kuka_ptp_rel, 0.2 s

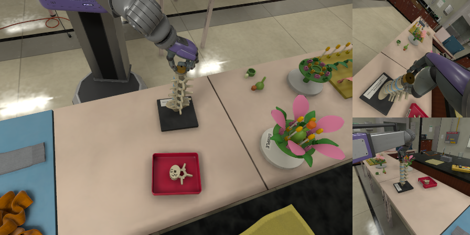R joints -38 95 196 34 -81 -69, 535 522 1067, 0 0 -100, -27 96 0, 25, tips 15 26 122, 24 66 123, 6 66 123, -9 31 77, -18 32 69. Torso joints 705. Base. Camera 1023 482 1551, -51 4 -86, -1 100 6

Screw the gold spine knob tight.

GRIP(9.5)
SET_thumb({thumb_x 0.2, thumb_y 5.4, thumb_z -2.2})
SET_index({index_x -0.2, index_y -3.0, index_z -1.2})
SET_middle({middle_x 0.0, middle_y -3.2, middle_z -1.7})
SET_ring({ring_x 0.0, ring_y -0.1, ring_z -1.3})
SET_little({little_x 0.6, little_y -0.3, little_z -2.2})
